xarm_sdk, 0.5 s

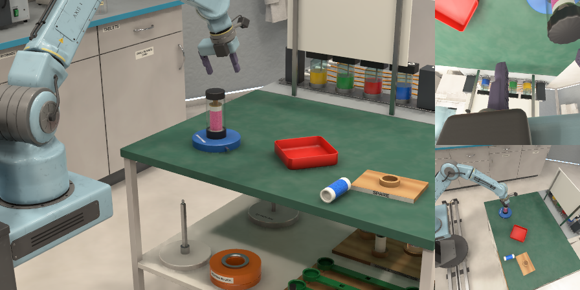R 710 -51 243, 34 -10 -93, -19 97 -18, 72. Base. Camera -799 -1170 762, 73 57 -37, 61 -79 -2
arm.set_servo_cartesian([709.6, -51.4, 242.5, -169.4, 18.0, -165.5])
arm.set_gripper_position(850)
base.move(0.0, 0.0, 0.0)

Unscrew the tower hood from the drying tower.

arm.set_servo_cartesian([736.1, -15.4, 218.4, -190.3, 22.1, -204.3])
base.move(0.0, 0.2, 0.0)
